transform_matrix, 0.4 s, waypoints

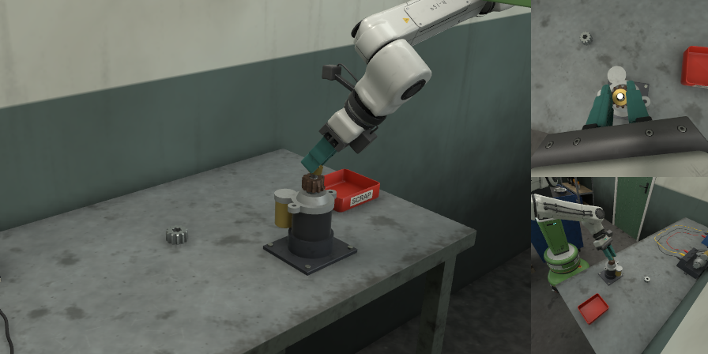R 782 134 182, 57 23 -79, 37 -93 0, 24. Camera -6 840 606, 73 -55 -40, -60 -80 2
matrix: 0.733 0.371 0.570 0.782 0.292 -0.929 0.229 0.134 0.614 -0.002 -0.789 0.182; gripper: 0.024

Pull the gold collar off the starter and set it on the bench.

matrix: 0.733 0.371 0.570 0.781 0.292 -0.929 0.229 0.135 0.614 -0.002 -0.789 0.190; gripper: 0.000
